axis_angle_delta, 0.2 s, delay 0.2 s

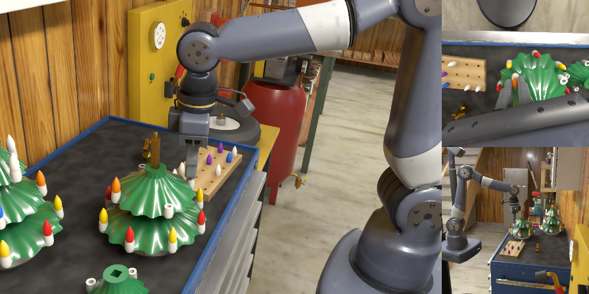R 432 187 133, 1 0 -100, -50 86 0, 12. Base. Camera 89 762 529, 40 -79 -46, -87 -49 9

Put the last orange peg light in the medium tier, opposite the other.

position: 0.0 0.0 -1.2; rotation: -0.89 0.44 0.10 0.1; gripper: 0.7
base: 0.0 0.0 0.0
